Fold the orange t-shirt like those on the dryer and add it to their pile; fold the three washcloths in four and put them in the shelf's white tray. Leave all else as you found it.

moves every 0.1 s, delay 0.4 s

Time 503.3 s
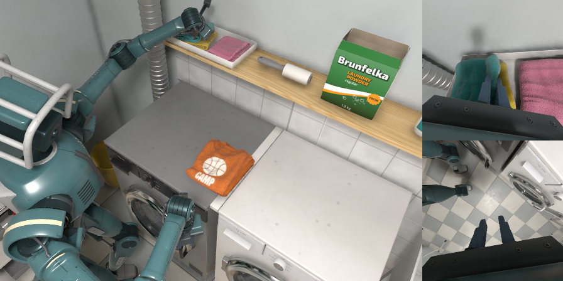C548 R482747360500600499596500527027e459689289 L492678562517564575573542447010e417678514

hold
hold
L501500499501501501500
L502500499501502501500
L502501498501503501500
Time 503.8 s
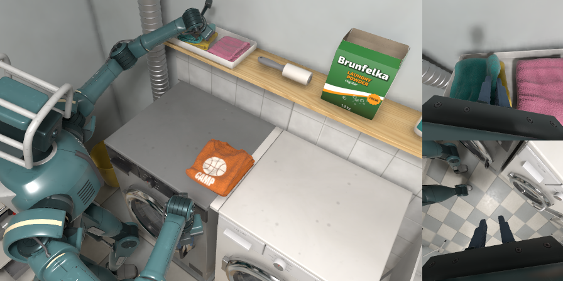C548 R482747360500600499596500527027e459689289 L494678561518565574574542447010e418678514

L503501497500504500500
L504500497500505500500
L503500497501505501500
L502500498501504501500
L502500498500503500500
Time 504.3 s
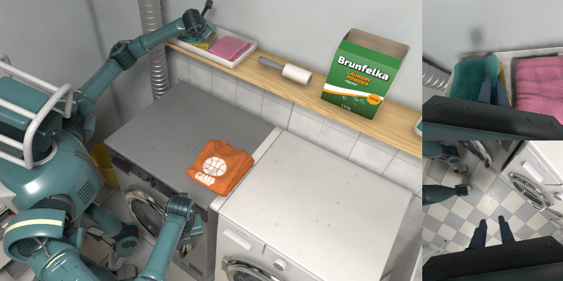C548 R482747360500600499596500527027e459689289 L494678560520564574571543444010e418678514

L501500499500502500500
hold
hold
hold
hold
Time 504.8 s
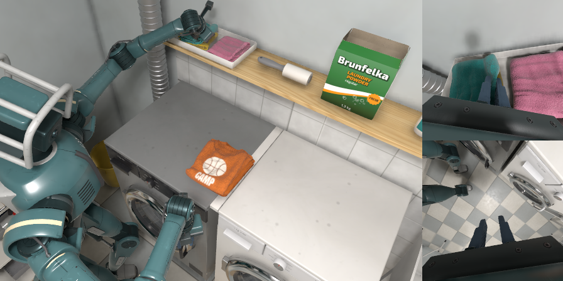C548 R482747360500600499596500527027e459689289 L496678559525564573568543440010e416679515

hold
L501500500500500500523
Le498496500
hold
hold
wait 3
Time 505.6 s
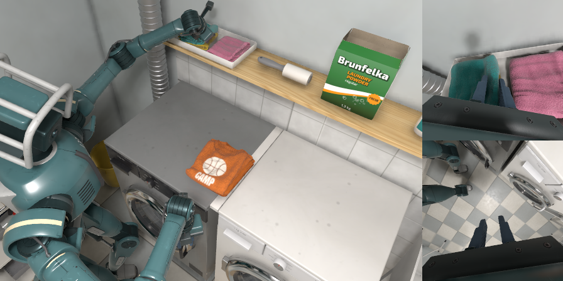C548 R483747360500600499596500527027e459689289 L496678559525564573568543440024e416678515

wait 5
L502499498
L505497495499500500500
L508494491
L509490489498500498500
L506485488496500495500
L502482488494499494500
L498482488493499493500
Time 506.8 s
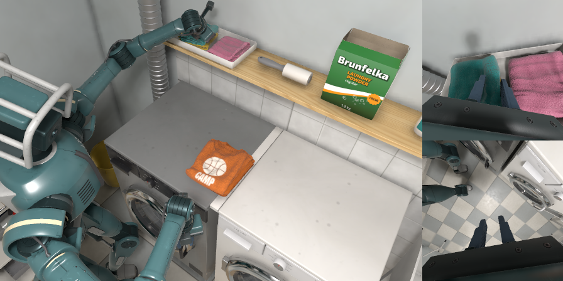C548 R482747360500600499596500527027e459689289 L497678558525564573567542440033e417677514

L495482487494499493500
L491484487495499494500
L489485486495499494500
L488488485495499495500
L487490484496499496500
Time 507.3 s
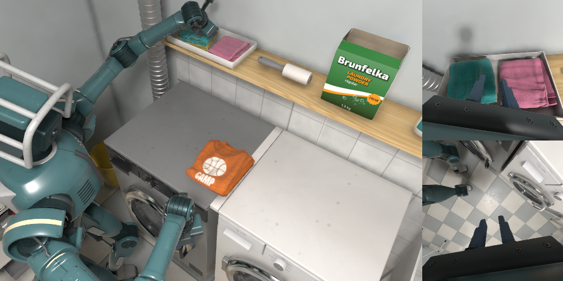C548 R482747360500600499596500527027e459689289 L499670552530567567571531437033e420673511

L486491484497498496500
L485492485497499496500
L486494485496499496500
L486497487497499497500
L490498490498500498500
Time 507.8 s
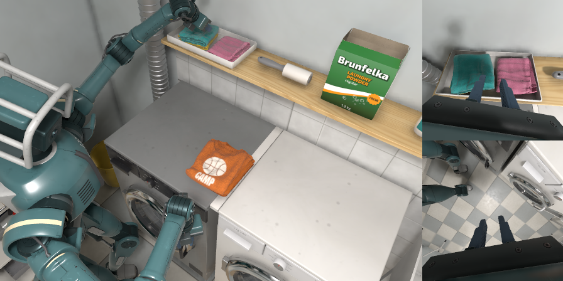C548 R482747360500600499596500527027e459689289 L494662544536570562575518436033e416671513

L493499494
L497500497499499500500
hold
hold
L500500500
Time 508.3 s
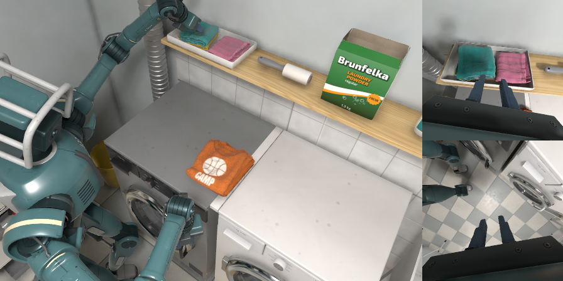C548 R482747360500600500596500527027e459689289 L486659536540570559577509437033e411672516

L499500500500501500528
L496500497500502500500
L492500494499503499500
L485502490499505499500
L479504487499506499500
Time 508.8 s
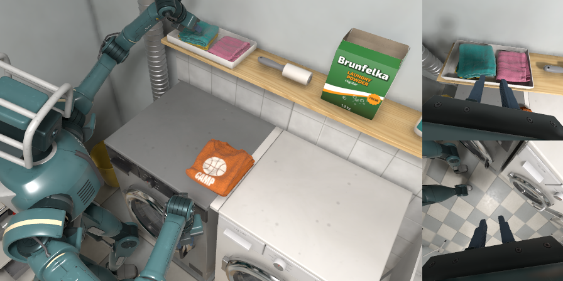C548 R482747360500600499596500527027e459689289 L485659535539571559577509437033e411672516

L476506484498508498500
L475508483498509498500
L474511484498510499500
L475513484498510500500
L477517485498510501500
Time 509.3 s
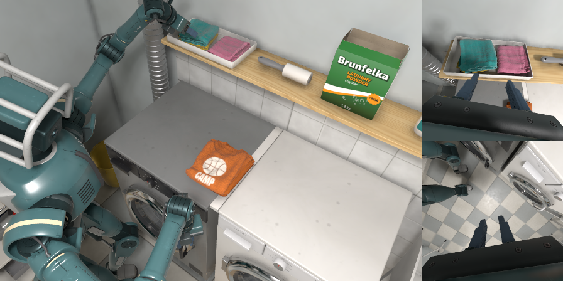C548 R482747360500600500596500527027e459689289 L478660530546571554572506431061e406675519

L478520486497509501500
L481523488497508501500
L482526489498508501500
L484528490498508501500
L486528491498507501500
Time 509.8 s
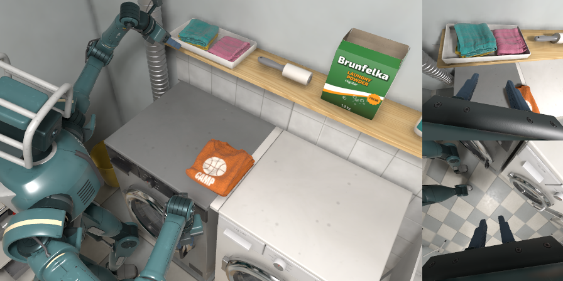C548 R482747360500600500596500527027e459689289 L465667522556571542558503419061e392682525

L488527492498507501500
L490525494498506501500
L493519496499504501500
L496513497499503501500
L498507499
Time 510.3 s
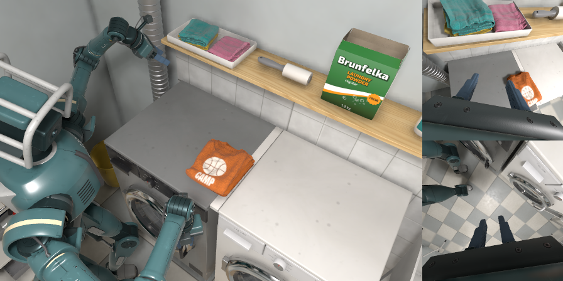C548 R482747360500600500596500527027e459689289 L456682516560573532546501411061e376690527

hold
hold
hold
hold
hold
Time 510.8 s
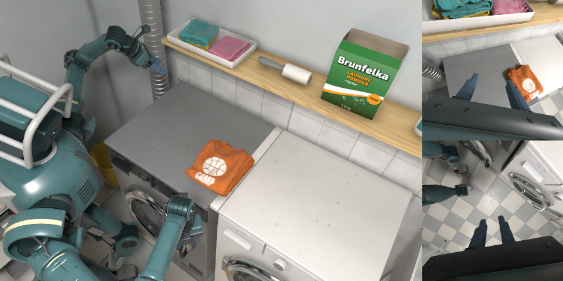C548 R482747360500600500596500527027e459689289 L453689514561574527540500409061e366694526

hold
hold
hold
hold
hold
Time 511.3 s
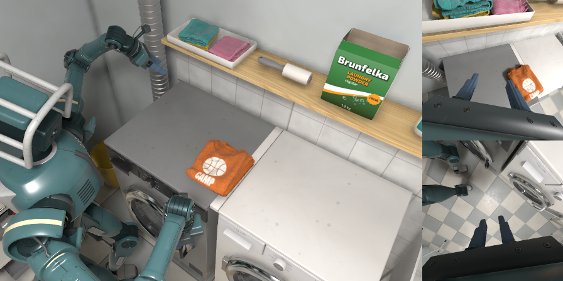C548 R482747360500600499596500527027e459689289 L453689514561574527540500409061e366694526

hold
hold
hold
hold
hold
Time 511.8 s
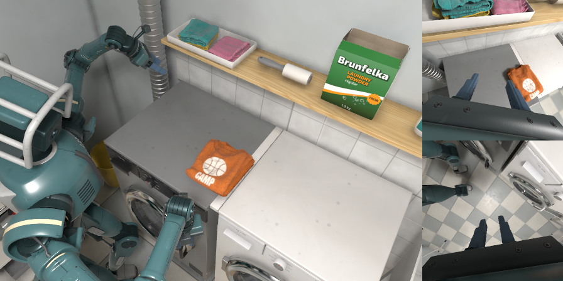C548 R482747360500600499596500527027e459689289 L453689514561574527540500409061e366694526

done
